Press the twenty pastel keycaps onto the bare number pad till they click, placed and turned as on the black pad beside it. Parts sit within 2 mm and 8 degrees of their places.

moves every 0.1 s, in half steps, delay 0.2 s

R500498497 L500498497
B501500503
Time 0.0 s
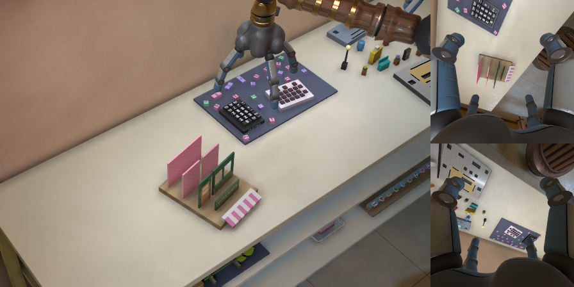C546 R666784648500600500407500463195t500390679i609500679m500609679r391500679e756722595 L539788589500600500593500537195t500610679i610500679m500390679r390500679e636724551

B504501511
R497498497 B508501523
B512502534
L493504499 B515503544
B518504553
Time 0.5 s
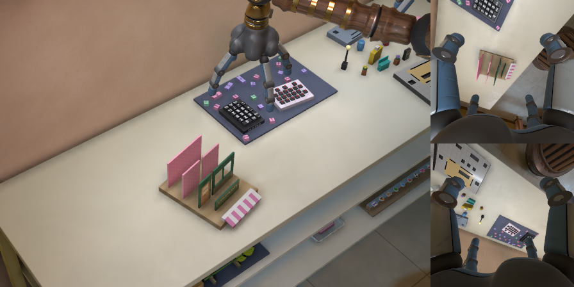C546 R654784649500600500410500457195t500390679i609500679m500609679r391500679e747722603 L531788583500600500590501543195t500610679i610500679m500390679r390500679e629724551

B521504560
B523505567
B525506572
B526506575
B526506576
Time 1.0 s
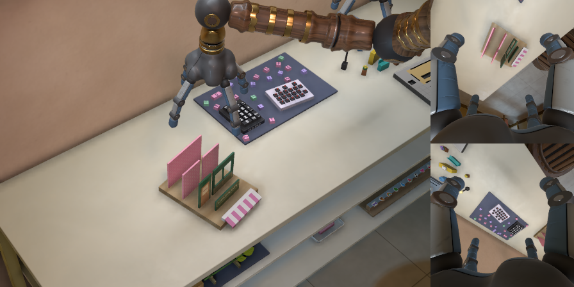C546 R606784648500600500423500436195t500390679i609500679m500609679r391500679e708722624 L502788554500600500577500564195t500610679i610500679m500390679r390500679e606724546

B525506576
B525506574
B524505571
B522505565
B519504558
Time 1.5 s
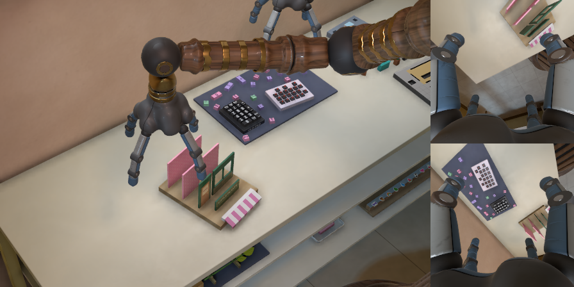C546 R551784630500600500444500417195t500390679i609500679m500609679r391500679e656722637 L478788511500600500556500583195t500610679i610500679m500390679r390500679e581724533

B517503550
B514502541
B511502530
B507502519
B503501509
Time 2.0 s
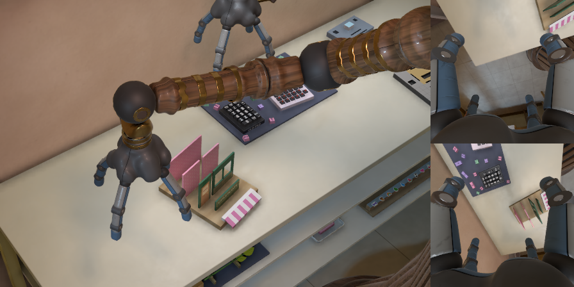C546 R521784612501600500460500408195t500390679i609500679m500609679r391500679e622722637 L470788481500600500540500592195t500610679i610500679m500390679r390500679e567724521

hold
hold
hold
hold
hold
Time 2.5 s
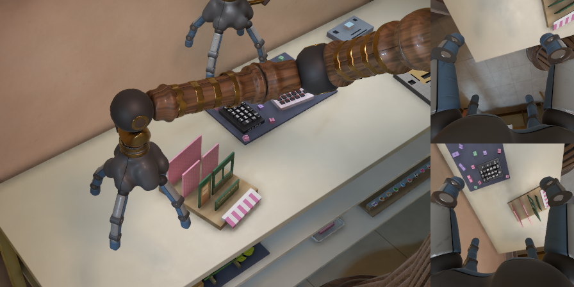C546 R519784610500600500461500408195t500390679i609500679m500609679r391500679e620722637 L471788479500600500539500592195t500610679i610500679m500390679r390500679e566724520

hold
hold
hold
hold
Ri502500499r498500499
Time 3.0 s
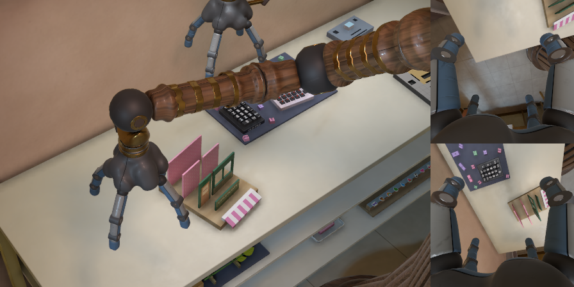C546 R518784610500600500461500408195t500390679i609500679m500609679r391500679e619722637 L470788479500600500539500592195t500610679i610500679m500390679r390500679e566724520

Ri511500496r489500496
Ri517500492r483500492
Ri523500488r477500488
Ri526500483r474500483
hold
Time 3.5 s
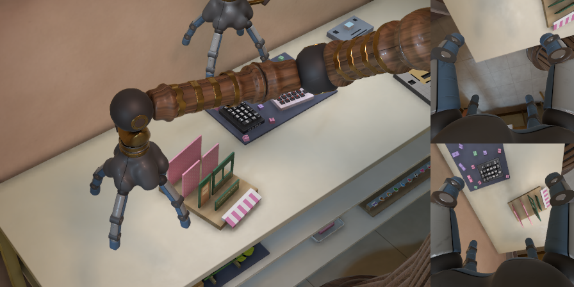C546 R519784610500600500461500408195t500390679i625500672m500609679r375500672e619722637 L470788479500600500539500592195t500610679i610500679m500390679r390500679e566724520

Ri512500491r488500491
Ri506500495r494500495
hold
R503498503500496500500t500505500m500495500
R506498517500490500500t500511500m500490500
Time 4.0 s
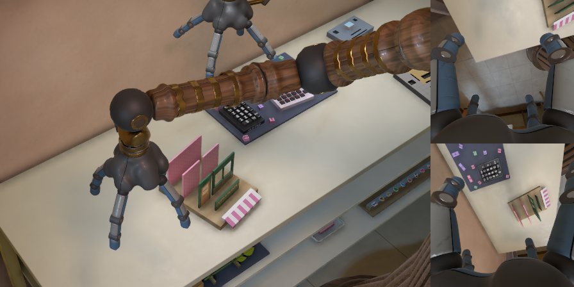C546 R519784610500600500461500408195t500390679i645500658m500609679r355500658e619722637 L470788479500600500539500592195t500610679i610500679m500390679r390500679e566724520

R514500538500478500500t500512500m500489500
R522502564500462500500t500510500m500489500
R528502587500452500500t500506500m500489500
R530500594500450500500t500505500m500489500
R528502584500454500500t500505500m500489500
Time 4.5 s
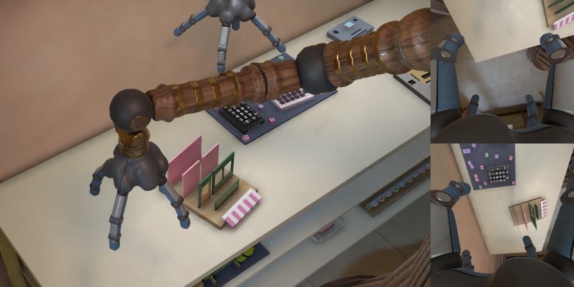C546 R522785624500600500488500401169t500405679i646500657m500594679r354500657e625717644 L470788479500600500539500592195t500610679i610500679m500390679r390500679e566724520

R524500569500460500500t500506500m500489500
R516498548501470501500t500507500m500489500e511472524
R508498527501484501500t500508500m500489500
R505498510500494500500t500508500m500489500
Rt500508500m500489500
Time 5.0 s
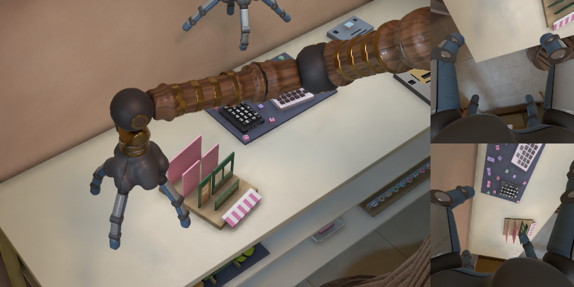C546 R527785642500600500521500402143t500415679i646500657m500578679r354500657e632710652 L470788479500600500539500592195t500610679i610500679m500390679r390500679e566724520

Rt500508500m500488500
R503498497t500508500m500488500
Rt500508500m500488500
Rt500508500m500488500
Rt500511500m500487500
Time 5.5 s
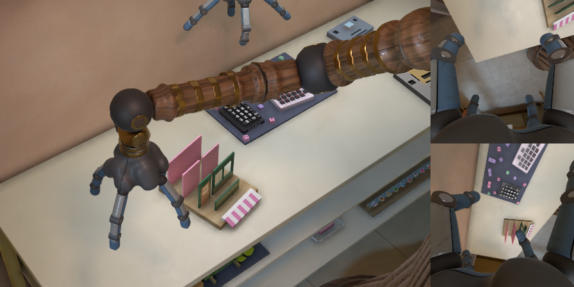C546 R528786642500600500522500402114t500427679i646500657m500561679r354500657e632710652 L470788479500600500539500592195t500610679i610500679m500390679r390500679e566724520

R503496494t500512499m500487498
Rt500512500m500487493
R501496496t500512500m500488489
Rt500512500m500489487
Rt500512497m500488490
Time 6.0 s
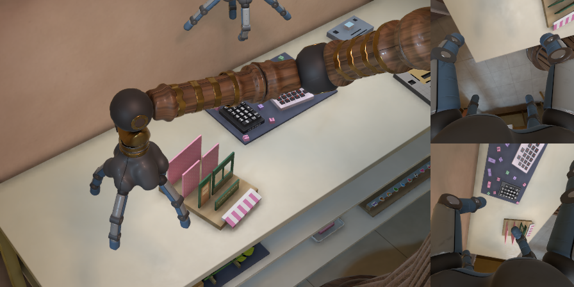C546 R528785642500600500522500402077t500444679i646500657m500541673r354500657e632710652 L470788479500600500539500592195t500610679i610500679m500390679r390500679e566724520

Rt500513492m500489494
R501502496t500511489m500489497 L500502497
R501510496t500510488m500489499e492510500 L500510497e494510500
R503520497t500511491m500495500e492522500 L503522497e494524500
R501532499t500510495m500495500e493534499 L503534497e494534500
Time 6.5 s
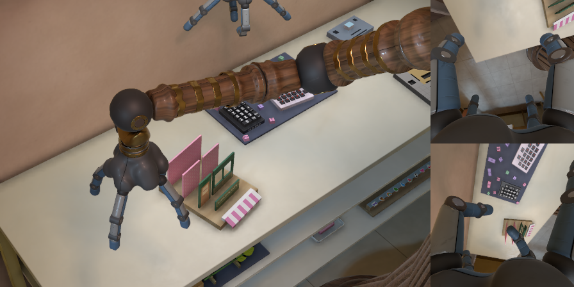C546 R528787642500600500522500402042t500463668i646500657m500525663r354500657e632711652 L470789479500600500539500592195t500610679i610500679m500390679r390500679e566725520

R501540499t500508498m500496500e491540497 L500542497e496538499
R501550496t500505500e493544496 L500552497e496542496
R501546496t500504500e491542497 L503546497e497540497
R501538496t500504500e493540499 L503540497e496538499
R501534496t500506500e493538499 L503538497e494538500
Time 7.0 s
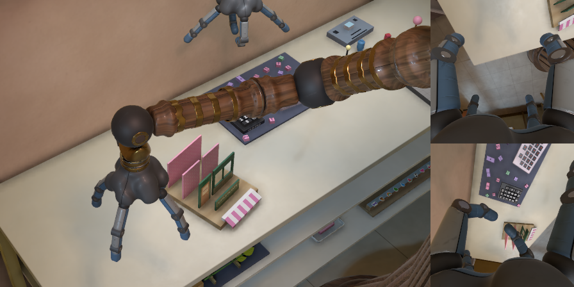C546 R528799642500600500522500402025t500475663i646500657m500519663r354500657e632722651 L470801479500600500539500592195t500610679i610500679m500390679r390500679e566736520

R503536497t500501499m500499499e493540499 L501538496e494538500
R501538499t500502498i498500502m500496497r502500502e493540499 L500538497e494538500
R500540497t500502500i500500501m500500499r500500501e493540499 L501540499e496540499
R501538496m500501501e492540500 L501540499e496540499
R501536496e493540499 L500538497e494540500
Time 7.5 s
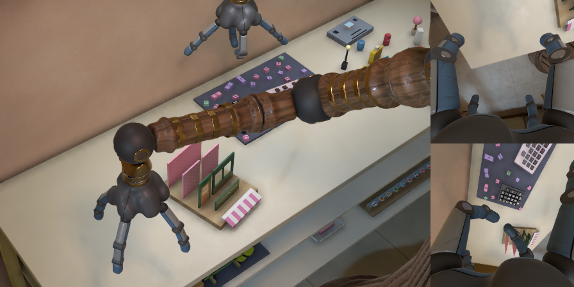C546 R528810642500600500522500402018t500479662i646500658m500517661r354500658e632734651 L470813479500600500539500592195t500610679i610500679m500390679r390500679e566747520

R501538499m500501501e493540499 L501540496e494538500
R501540499i501500499r499500499e493540499 L503540497e496538499
R503536497e493538499 L501538499e496538499
R501536496e493538499 L501538499e496538499
R500534497e492538500 L503536497e494538500
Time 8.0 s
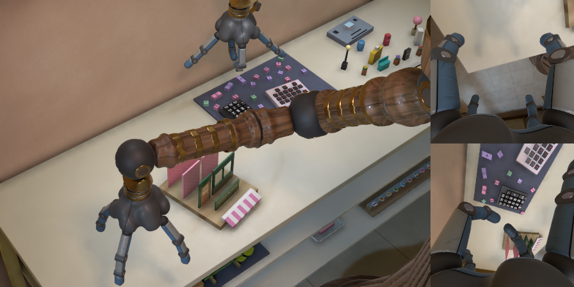C546 R528821642500600500522500402018t500481663i645500659m500518663r355500659e632745651 L470824479500600500539500592195t500610679i610500679m500390679r390500679e566759520

R500528497e493536502 L501528496e493536502
R501516499e493524502 L500518497e493524502
hold
hold
hold
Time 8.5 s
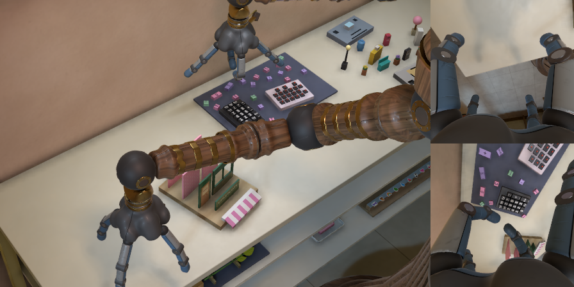C546 R527828642500600500522500402018t500481663i645500659m500518663r355500659e632753652 L470830479500600500539500592195t500610679i610500679m500390679r390500679e566766520

hold
hold
R493508499t500499500m500502500
R480522504
R464548510
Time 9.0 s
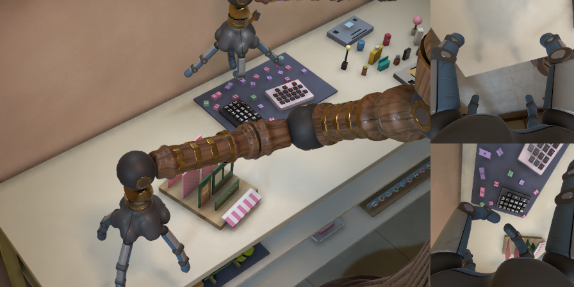C546 R527828642500600500522500402018t500481663i645500659m500519663r355500659e631753652 L470830479500600500539500592195t500610679i610500679m500390679r390500679e566766520

R448574515501498501500
R441588516
R441588516501498501500
R451578514
R459560511
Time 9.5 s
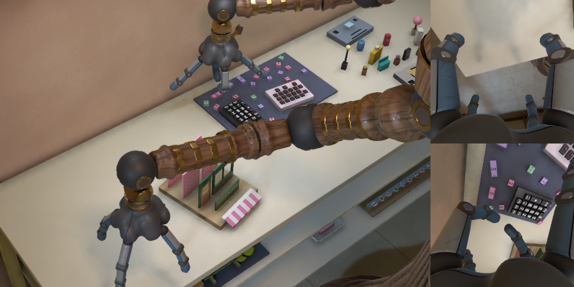C546 R513849646501600499523499403021t500480663i645500659m500520663r355500659e615755644 L470831479500600500539500592195t500610679i610500679m500390679r390500679e566766520

R475536507
R489516503503500503500
R497504500
hold
hold
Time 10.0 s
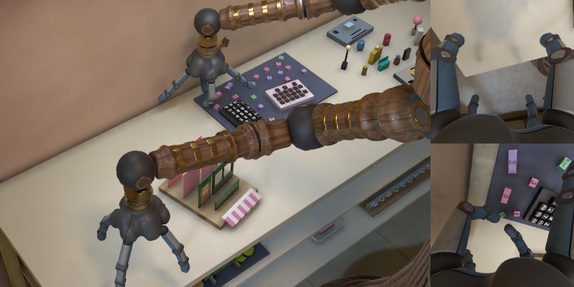C546 R507858649501600500523500403021t500480663i645500659m500520663r355500659e606755638 L470831479500600500539500592195t500610679i610500679m500390679r390500679e566766520

hold
hold
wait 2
R503514497500496500500
R503528497500494500500
R501530496
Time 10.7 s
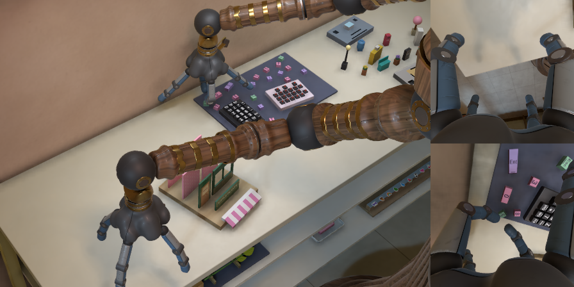C546 R507860649500600500524500403021t500480663i645500659m500520663r355500659e605755638 L470831479500600500539500592195t500610679i610500679m500390679r390500679e566766520

R500524497
R501516499
R501506499t500503500m500497500
R501500499t500505500m500495500
Rt500505500
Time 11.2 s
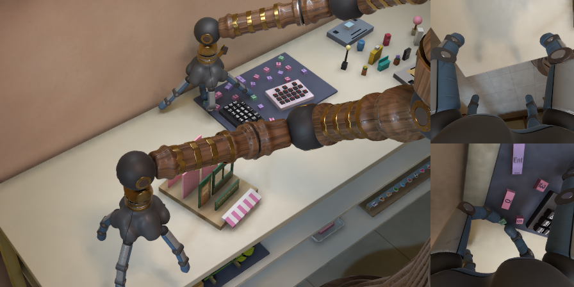C546 R506866649500600500526500403020t500480663i645500659m500520663r355500659e603757635 L470831479500600500539500592195t500610679i610500679m500390679r390500679e566766520

Rt500505500m500495500
Rt500505500m500495500
Rt500501499m500498499
Rt500503497i499500501m500495496r501500501
Rt500503496i494500505m499494494r506500505
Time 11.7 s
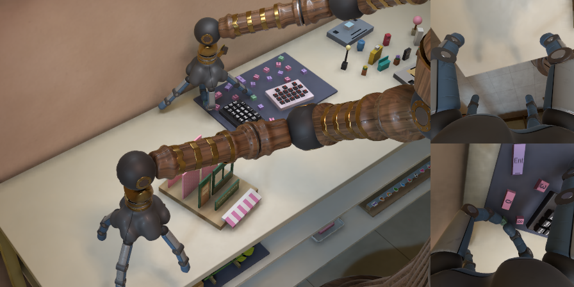C546 R506866649500600500526500403010t500486664i645500659m500516664r355500659e603757635 L470831479500600500539500592195t500610679i610500679m500390679r390500679e566766520

R501496496t500504497i492500507m499494496r508500507
R501486496t500504498i491500507r509500507e493490504
R503472497i493500505m500495497r507500505
R501454499i494500504r506500504
R506446497500502500500i494500504r506500504
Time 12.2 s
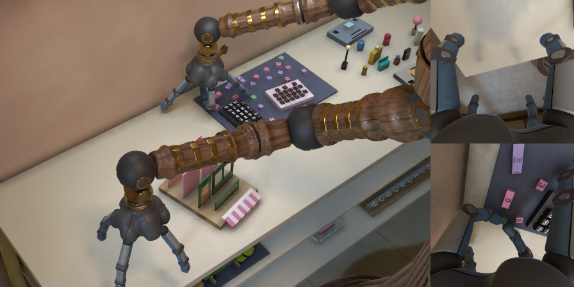C546 R506863649500600500526500403009t500486663i635500667m500515663r365500667e604756637 L470831479500600500539500592195t500610679i610500679m500390679r390500679e566766520

R521458498500512500500i494500504r506500504
R542476501500526500500i494500504r506500504
R576490500500546500500
R606496503499564499500e604542509
R619498504499572499500e612546498
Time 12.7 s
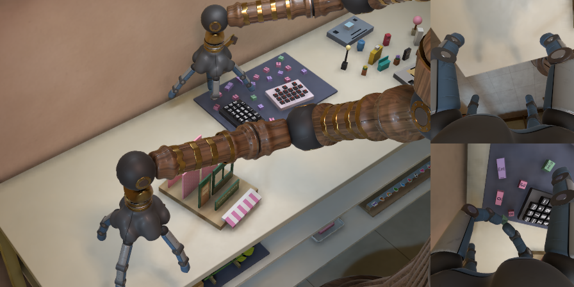C546 R516854649500600501505501400009t500486663i627500672m500515663r373500672e618759642 L470831479500600500539500592195t500610679i610500679m500390679r390500679e566766520

R618498503499574499500e610548482
R613500502499572499500
R612504503500570497500
R609506503500568497500e589538463
R599506502500562497500e581522472
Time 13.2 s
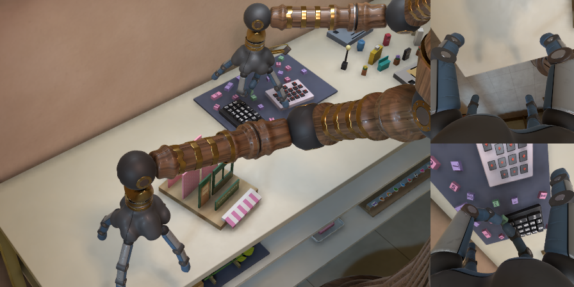C546 R547854651499600500441500420009t500486663i626500672m500515663r374500672e651773636 L470831479500600500539500592195t500610679i610500679m500390679r390500679e565766520

R584506501500552497500e563514477
R554504501499534499500e536508485
R527500500499516499500e512504492
R510500498500506497500
R503500497
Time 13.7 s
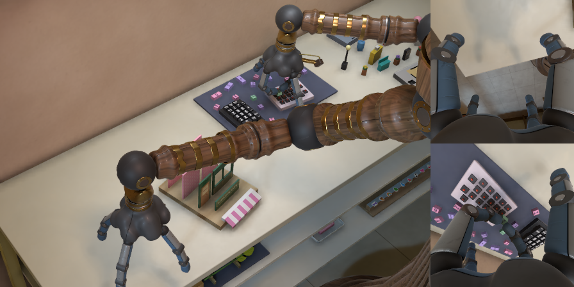C546 R565855653499600501414499450009t500486663i626500672m500515663r374500672e668777630 L470830479500600500539500592195t500610679i610500679m500390679r390500679e565766520

hold
hold
hold
R501500499
R501510499t500503498i500500499m501496498r500500499
R499520499i502500498r498500498
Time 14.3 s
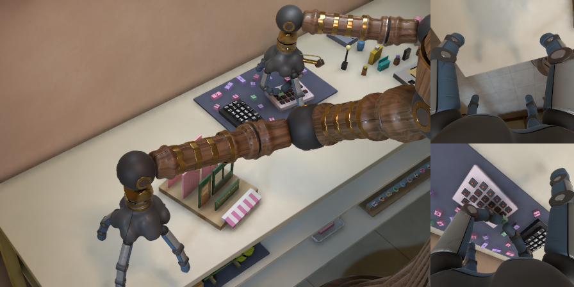C546 R566856653500600501413500450009t500486663i626500672m500515663r374500672e668777630 L470831479500600500539500592195t500610679i610500679m500390679r390500679e565766520

R499518499t500502498m501497498
R501508499500500500500t500501499m501498499
R501502499i499500501m500499500r501500501
R503502497t500499500i498500502m500501500r502500502
Rt500498500m499502500
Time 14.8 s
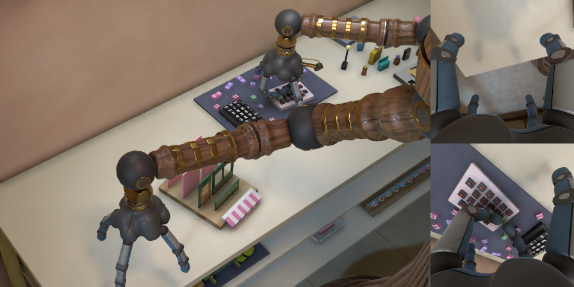C546 R565860653500600500413500450009t500487663i628500671m500515663r372500671e667778629 L470831479500600500539500592195t500610679i610500679m500390679r390500679e565766520

R501498499t500497500m500503499
Rt500497500m500503500
R501492499t500496500i509500494r491500494
R501484499i512500492r488500492
R499480499500502500500t500497500i516500488m500502500r488500491
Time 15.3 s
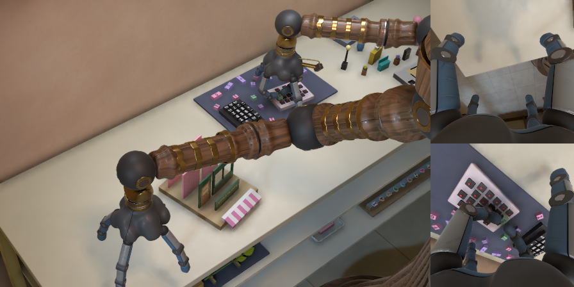C546 R566860653500600500413500450015t500483663i627500672m500518663r373500672e667778629 L470831479500600500539500592195t500610679i610500679m500390679r390500679e565766520

R487482499500510500500i510500492m500502500r490500492
R469488501500520500500
R439496504500540500500i505500496r489500491
R417500507500556500500e410498509
R407504506500562500500e401488515
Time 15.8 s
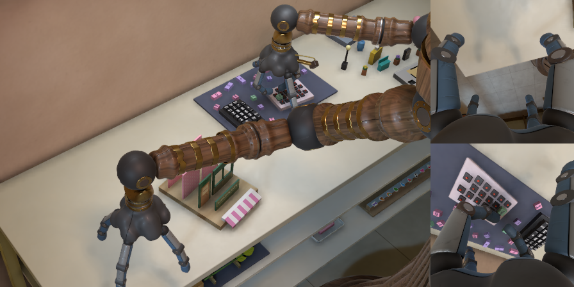C546 R558856654500600500406500466020t500480663i639500664m500520663r361500664e659779629 L470830479500600500539500592195t500610679i610500679m500390679r390500679e565766520

R404504509501564501500i505500496r496500496e398486509
R414504507503558503500e408486502
R429504505503548503500r498500498
R453500503503532503500r496500496
R477498501501518501500
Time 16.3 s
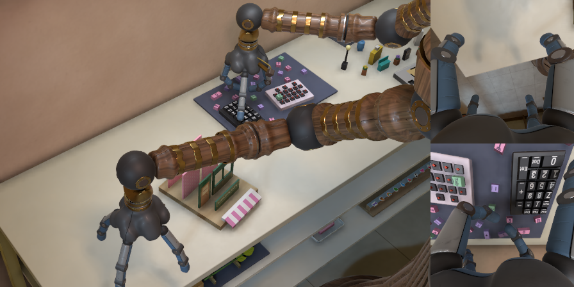C546 R534858656501600499402501521020t500480663i645500658m500520663r357500660e634775630 L470831479500600500539500592195t500610679i610500679m500390679r390500679e566766520

R492498500r496500496
hold
hold
R503498497501500501500
hold
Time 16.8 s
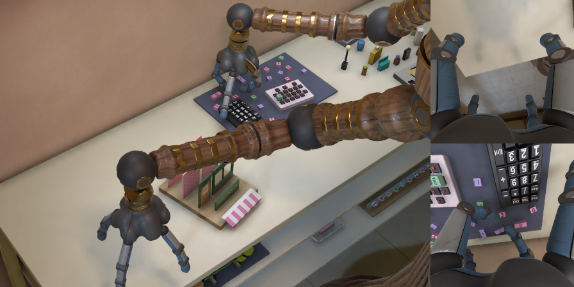C546 R531858657501600500404501529020t500480663i646500658m500520663r357500660e631774630 L470831479500600500539500592195t500610679i610500679m500390679r390500679e566766520

hold
R501510499
R501524499
R501528499
R501524499
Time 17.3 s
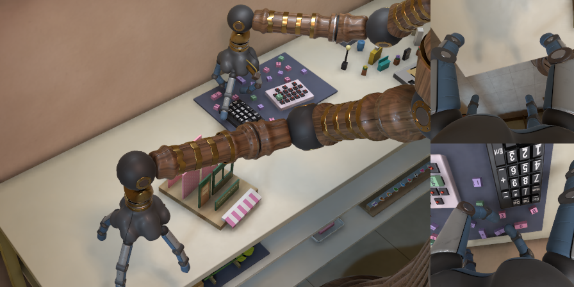C546 R531861657500600500404500529020t500480663i646500658m500520663r357500660e631775629 L470831479500600500539500592195t500610679i610500679m500390679r390500679e566766520

R500516497
R501510499
hold
hold
R501498496t500502500m500498500r497500498
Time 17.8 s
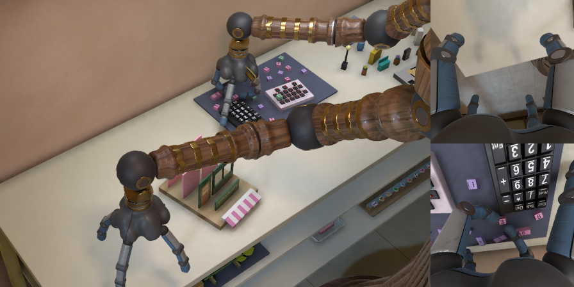C546 R531866657500600500404500529020t500480663i646500658m500520663r357500660e630775628 L470831479500600500539500592195t500610679i610500679m500390679r390500679e566766520

R501498496t500505500m500495500
Rm500495500
R501496499500502500500t500505500m500495500
Rt500505500m500494500
Rt500505500m500499500
Rt500501498i499500501m500497497r501500501
